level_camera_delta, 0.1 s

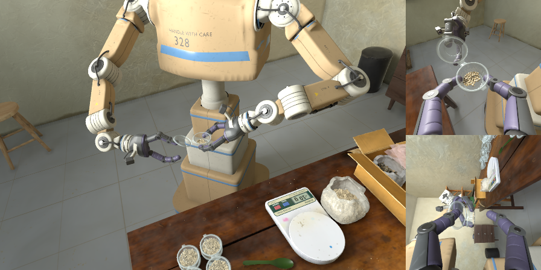R -148 558 593, 97 7 -22, -7 100 1, 50, tips 0 -33 146, 0 33 147. L -54 557 627, -84 51 17, 20 0 98, 40, tips 0 27 146, 0 -29 146. Camera 1458, -7 65 76, 99 10 0

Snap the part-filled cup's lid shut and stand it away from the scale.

R524492508501500501501t500500500i500500500 L500500500500500500485t500490497i500513497
